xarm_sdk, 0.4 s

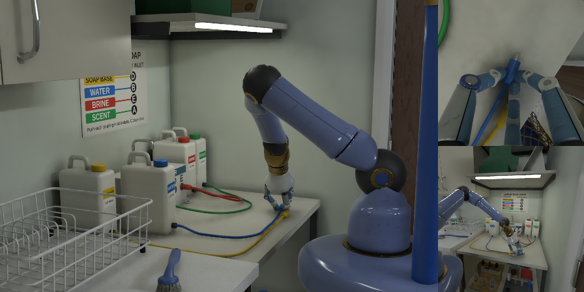R 419 -338 897, 8 -44 -89, -99 -15 -1, 10, tips 0 -17 149, 9 9 147, -5 9 146. Camera -163 1237 1389, 45 -88 -17, -89 -45 -1
arm.set_servo_cartesian([419.1, -338.2, 897.3, -179.6, -26.8, -81.3])
arm.set_gripper_position(61)
arm.move_thumb(0.0, -16.9, 149.1)
arm.move_index(8.7, 8.7, 147.2)
arm.move_middle(-4.5, 9.1, 145.9)

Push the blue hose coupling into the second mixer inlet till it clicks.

arm.set_servo_cartesian([422.0, -335.5, 914.0, -179.4, -26.5, -80.4])
arm.set_gripper_position(58)
arm.move_thumb(0.0, 3.6, 136.5)
arm.move_index(-3.4, -13.7, 134.3)
arm.move_middle(-1.1, -7.7, 139.1)
